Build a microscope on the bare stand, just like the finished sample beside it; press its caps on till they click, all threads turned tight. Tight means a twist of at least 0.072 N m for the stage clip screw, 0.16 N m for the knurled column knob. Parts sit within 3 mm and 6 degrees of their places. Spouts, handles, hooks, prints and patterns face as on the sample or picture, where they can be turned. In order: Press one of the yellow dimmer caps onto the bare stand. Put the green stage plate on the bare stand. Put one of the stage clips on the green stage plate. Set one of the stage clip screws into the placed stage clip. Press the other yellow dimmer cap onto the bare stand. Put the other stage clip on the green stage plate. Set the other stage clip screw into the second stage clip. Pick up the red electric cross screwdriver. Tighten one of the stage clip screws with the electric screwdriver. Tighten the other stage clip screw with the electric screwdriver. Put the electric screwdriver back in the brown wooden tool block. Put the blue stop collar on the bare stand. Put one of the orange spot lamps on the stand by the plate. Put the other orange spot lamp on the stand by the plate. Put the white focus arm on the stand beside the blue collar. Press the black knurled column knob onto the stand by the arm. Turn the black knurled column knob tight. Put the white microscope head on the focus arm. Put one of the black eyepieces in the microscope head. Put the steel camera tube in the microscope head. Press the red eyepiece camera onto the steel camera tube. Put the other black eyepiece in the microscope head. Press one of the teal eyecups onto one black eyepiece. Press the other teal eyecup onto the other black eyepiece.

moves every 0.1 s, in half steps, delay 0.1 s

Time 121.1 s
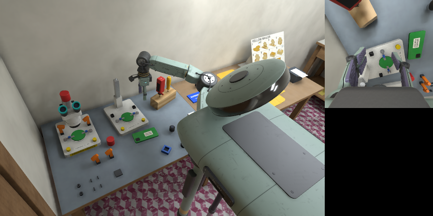C543 R485713510500600500528500404066e570670484

R552420544500480498500
R554422546500480498500
R556424549500478500500
R556434547502478500500
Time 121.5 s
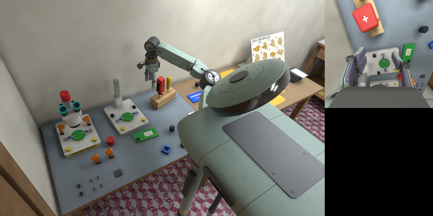C543 R496696520500600500542500409066e573664481

R556458549502480498500
R552486544502484498500
R535514532500490498500
R513528513
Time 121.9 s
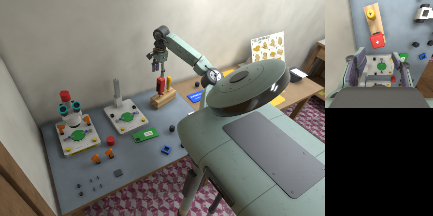C543 R509687530500600500555500416066e575662480

R500522502
hold
hold
R500500500
